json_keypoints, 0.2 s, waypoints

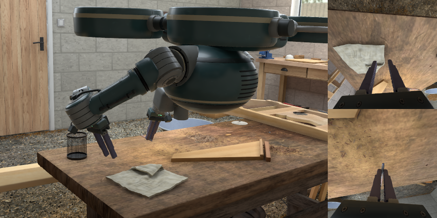R 435 -230 782, 39 -4 -92, 43 89 14, 6. L 319 107 812, -11 -40 -91, 99 -8 -9, 32. Camera -660 1008 1253, 62 -75 -20, -77 -64 4
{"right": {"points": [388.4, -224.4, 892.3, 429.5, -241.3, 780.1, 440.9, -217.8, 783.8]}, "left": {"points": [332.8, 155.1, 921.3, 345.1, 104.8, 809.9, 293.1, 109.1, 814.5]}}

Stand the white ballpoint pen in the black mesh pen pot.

{"right": {"points": [402.7, -201.7, 914.0, 443.8, -200.0, 800.8, 455.4, -185.0, 807.0]}, "left": {"points": [332.6, 155.3, 920.8, 344.9, 105.0, 809.4, 292.8, 109.3, 814.1]}}
